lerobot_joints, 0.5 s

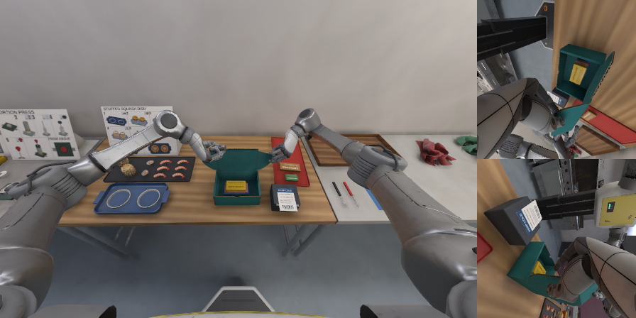R joints 60 36 -60 37 -55 101 4, 667 -156 1087, 14 70 -70, -98 20 0, 17, tips 15 27 134, 17 74 135, 7 47 80, -11 43 71. L joints 49 49 -48 90 -72 63 4, 623 61 1176, 50 -80 -32, 71 18 68, 0, tips 17 -42 134, 18 -55 135, 7 -48 68, -12 -47 60. Torso joints 924. Base. Head 0 46. Camera 136 0 1624, 69 0 -72, 0 -100 0
{"right_j1.pos": 60.4, "right_j2.pos": 35.9, "right_j3.pos": -59.9, "right_j4.pos": 37.2, "right_j5.pos": -55.0, "right_j6.pos": 101.0, "right_j7.pos": 3.8, "right_grip.pos": 17, "right_thumb_x.pos": 14.7, "right_thumb_y.pos": 27.0, "right_thumb_z.pos": 134.1, "right_index_x.pos": 16.7, "right_index_y.pos": 73.8, "right_index_z.pos": 135.4, "right_middle_x.pos": 6.8, "right_middle_y.pos": 47.1, "right_middle_z.pos": 80.4, "right_ring_x.pos": -10.7, "right_ring_y.pos": 43.3, "right_ring_z.pos": 71.3, "left_j1.pos": 49.1, "left_j2.pos": 49.1, "left_j3.pos": -47.5, "left_j4.pos": 89.7, "left_j5.pos": -72.2, "left_j6.pos": 63.3, "left_j7.pos": 3.6, "left_grip.pos": 0, "left_thumb_x.pos": 17.1, "left_thumb_y.pos": -41.8, "left_thumb_z.pos": 134.2, "left_index_x.pos": 18.1, "left_index_y.pos": -54.6, "left_index_z.pos": 134.9, "left_middle_x.pos": 7.0, "left_middle_y.pos": -48.4, "left_middle_z.pos": 68.0, "left_ring_x.pos": -11.5, "left_ring_y.pos": -46.9, "left_ring_z.pos": 60.3, "t1.pos": 923.8, "forward.pos": 0.0, "left.pos": 0.0, "turn_left.pos": 0.0, "pan.pos": -0.1, "tilt.pos": 45.8}

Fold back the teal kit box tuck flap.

{"right_j1.pos": 60.4, "right_j2.pos": 35.9, "right_j3.pos": -59.9, "right_j4.pos": 37.2, "right_j5.pos": -55.0, "right_j6.pos": 101.0, "right_j7.pos": 3.9, "right_grip.pos": 17, "right_thumb_x.pos": 14.8, "right_thumb_y.pos": 26.7, "right_thumb_z.pos": 134.0, "right_index_x.pos": 16.6, "right_index_y.pos": 74.1, "right_index_z.pos": 135.4, "right_middle_x.pos": 6.7, "right_middle_y.pos": 47.1, "right_middle_z.pos": 79.9, "right_ring_x.pos": -10.7, "right_ring_y.pos": 43.3, "right_ring_z.pos": 71.4, "left_j1.pos": 40.7, "left_j2.pos": 51.5, "left_j3.pos": -46.8, "left_j4.pos": 99.8, "left_j5.pos": -87.2, "left_j6.pos": 47.1, "left_j7.pos": -4.0, "left_grip.pos": 0, "left_thumb_x.pos": 21.2, "left_thumb_y.pos": -75.0, "left_thumb_z.pos": 118.1, "left_index_x.pos": 24.7, "left_index_y.pos": -25.1, "left_index_z.pos": 118.5, "left_middle_x.pos": 6.9, "left_middle_y.pos": -47.6, "left_middle_z.pos": 68.4, "left_ring_x.pos": -11.1, "left_ring_y.pos": -46.2, "left_ring_z.pos": 60.4, "t1.pos": 923.6, "forward.pos": 0.0, "left.pos": 0.1, "turn_left.pos": 0.0, "pan.pos": -0.2, "tilt.pos": 45.7}
